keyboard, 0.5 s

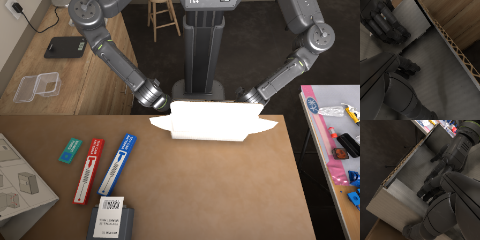R -31 682 365, -5 100 1, 100 5 -9, 52, tips 13 9 104, 18 72 105, 3 74 105, -10 70 102, -23 71 92. L 120 716 347, -1 100 -1, 99 1 10, 81, tips 13 11 103, 18 -88 105, 3 -90 105, -11 -90 102, -24 -88 86. Base. Camera 1560, -3 89 46, 100 3 0

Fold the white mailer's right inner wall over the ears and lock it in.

R> a6 q1 j3 x20 thumb 0 9 -1 index -1 -8 -1 middle 0 -7 0 ring 0 -1 0 little 0 -6 0 L> x8
